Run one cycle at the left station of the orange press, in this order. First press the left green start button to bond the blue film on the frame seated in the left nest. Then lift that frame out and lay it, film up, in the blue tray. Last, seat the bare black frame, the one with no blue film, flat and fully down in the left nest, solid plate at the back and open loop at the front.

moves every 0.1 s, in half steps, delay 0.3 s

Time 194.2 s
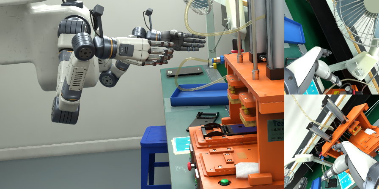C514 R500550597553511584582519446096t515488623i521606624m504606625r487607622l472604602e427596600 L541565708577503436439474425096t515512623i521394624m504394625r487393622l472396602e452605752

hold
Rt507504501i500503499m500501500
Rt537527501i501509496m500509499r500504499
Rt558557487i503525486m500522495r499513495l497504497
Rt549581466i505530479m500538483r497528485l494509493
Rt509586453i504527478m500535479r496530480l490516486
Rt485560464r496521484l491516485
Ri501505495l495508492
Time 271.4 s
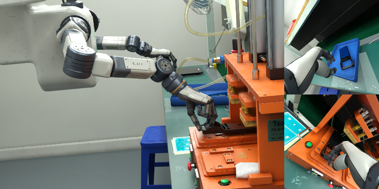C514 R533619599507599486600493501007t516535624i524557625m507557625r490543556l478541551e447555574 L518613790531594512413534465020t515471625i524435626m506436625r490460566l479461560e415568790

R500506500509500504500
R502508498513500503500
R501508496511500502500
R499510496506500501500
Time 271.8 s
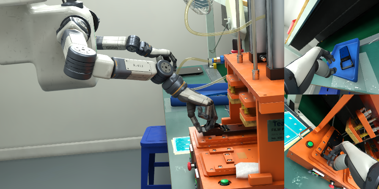C514 R533621599507599486600494502007t516535624i524557625m507557625r490543556l478541551e448556574 L518613790531594512413534465020t515471625i524435626m506436625r490460566l479461560e415568790

R500514498
R500500500
hold
hold
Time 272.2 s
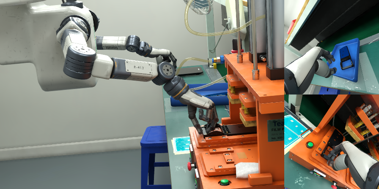C514 R533622599505600494600495502007t516535624i524557625m507557625r490543556l478541551e447555574 L518613790531594512413534465020t515471625i524435626m506436625r490460566l479461560e415568790

hold
hold
hold
R498494498501500496500
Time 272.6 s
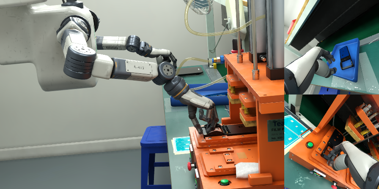C514 R533622599505600494600495502007t516535624i524557625m507557625r490543556l478541551e447555574 L518613790531594512413534465020t515471625i524435626m506436625r490460566l479461560e415569790

R498488498505500493500
R498484498507500492500
R500484498507500492500
R500486498505500493500
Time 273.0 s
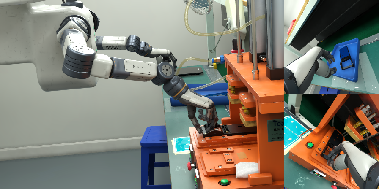C514 R533621599507600495600493502007t516535624i524557625m507557625r490543556l478541551e447555574 L518613790531594512413534465020t515471625i524435626m506436625r490460566l479461560e415568790

R500490500505500493500
R500496500
R500498498
hold
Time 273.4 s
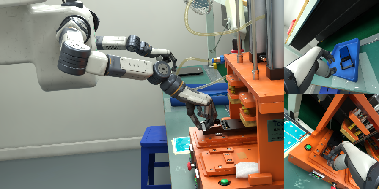C514 R533618599512599499599488502007t516535624i524557625m507557625r490543556l478541551e444552573 L518613790531594512413534465020t515471625i524435626m506436625r490460566l479461560e415568790

hold
hold
R500502500494500501500
R500506502483500506500
R501508504479500509500
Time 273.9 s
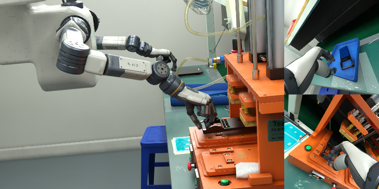C514 R533617599513599500599487501007t516535624i524557625m507557625r490543556l478541551e443551573 L518613790531594512413534465020t515471625i524435626m506436625r490460566l479461560e415568790

R500508502485500505500
R500508500490500502500
R500510500
R500508502
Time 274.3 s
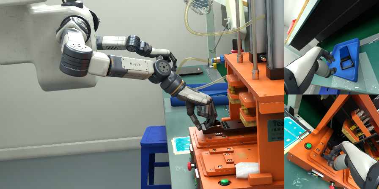C514 R533618599509599490600491502007t516535624i524557625m507557625r490543556l478541551e446553573 L518613790531594512413534465020t515471625i524435626m506436625r490460566l479461560e415568790

R501504504502500500500
R500504502506498501500
R500508498511498504500
R501508496513500503500
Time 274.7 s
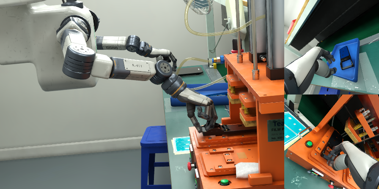C514 R533620599508599486600492503007t516535624i524557625m507557625r490543556l478541551e447555574 L518613790531594512413534465020t515471625i524435626m506436625r490460566l479461560e415568790

R502508498511502502500
R500512498506502501500
R500500500500500500500
hold
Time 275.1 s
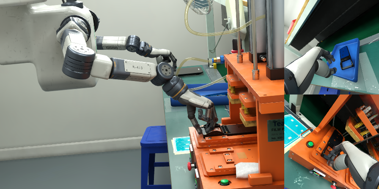C514 R533621599507600493600494503007t516535624i524557625m507557625r490543556l478541551e447555574 L518613790531594512413534465020t515471625i524435626m506436625r490460566l479461560e415568790

hold
hold
hold
hold
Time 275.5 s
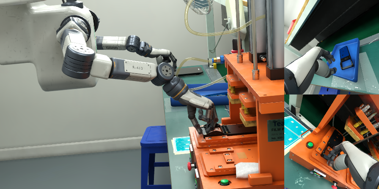C514 R533621599506600495600494502007t516535624i524557625m507557625r490543556l478541551e447555574 L518613790531594512413534465020t515471625i524435626m506436625r490460566l479461560e415569790

R500500498502500502500t501516495i499493498m499492496
Rt500505499i500498500m499497499
Rt500499500i500501500m500501500
Rt500497500i500503500m500503500
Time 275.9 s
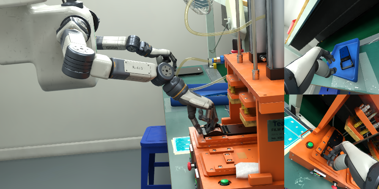C514 R533621599506600495600494502007t516536624i524557625m507557625r490543556l478541551e447555574 L518613790531594512413534465020t515471625i524435626m506436625r490460566l479461560e415568790

Rt500495499i500505499m501505499
Rt500494499i500506499m500507499r500498504l500499503
Rt500496500i500504500m500505500
Rt500499500m499502500r500498507l501498506
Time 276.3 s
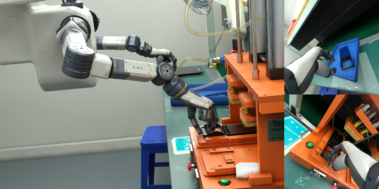C514 R533621599506600496600494502012t516533625i524560626m507559626r490543556l478541551e447555574 L518613790531594512413534465020t515471625i524435626m506436625r490460566l479461560e415568790

R500496500r500500504l501499503
R500474500t499501500i500499500r500500504
R496450501t499494500i500506500m500506500l500500502
R477440499501504494500t500484500i500516500m500516500r499500502
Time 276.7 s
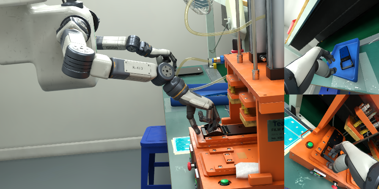C514 R533621599506600496600494502021t516529624i524565625m506565625r490541562l478539555e446555574 L518613790531594512413534465020t515471625i524435626m506436625r490460566l479461560e415568790

R454444498503510485500
R428454497503514477500r500499501l500500502
R410464501502514473500r500499501e419412504
R407468504504514472500e413428513
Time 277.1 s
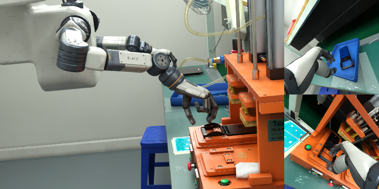C514 R530611599509600496600491500041t515519624i524575625m506575625r490541565l478539558e443550572 L518613790531594512413534465020t515471625i524435626m506436625r490460566l479461560e415568790

R419470504505514476500
R441482503502510483500l501500500
R464490502502506489500
R486494501501504496500
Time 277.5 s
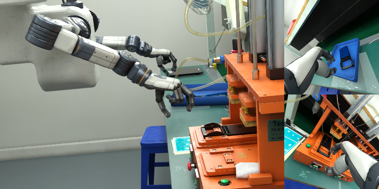C514 R512603599528596496595472490052t515513624i524580625m506581625r490540566l478539559e426532573 L518613790531594512413534465020t515471625i524435626m506436625r490460566l479461560e415568790

R496498499500502498500
hold
hold
hold
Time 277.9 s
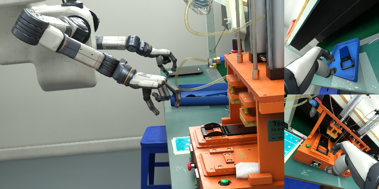C514 R505601599535594495592465485053t515513624i524580625m506581625r490540566l479539559e417528575 L518613790531594512413534465020t515471625i524435626m506436625r490460566l479461560e415568790

hold
hold
hold
hold
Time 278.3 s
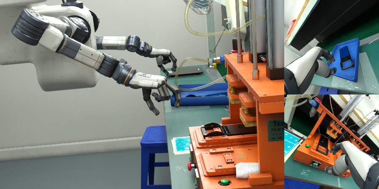C514 R505601599535594495592465485053t515513624i524580625m506581625r490540566l479539559e417528575 L518613790531594512413534465020t515471625i524435626m506436625r490460566l479461560e415568790

hold
hold
hold
hold
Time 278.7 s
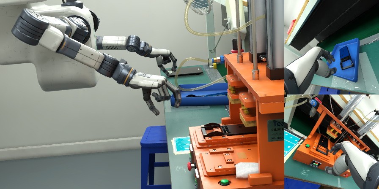C514 R505601599535594495592465485053t515513624i524580625m506581625r490540566l479539559e417528575 L518613790531594512413534465020t515471625i524435626m506436625r490460566l479461560e415568790

done
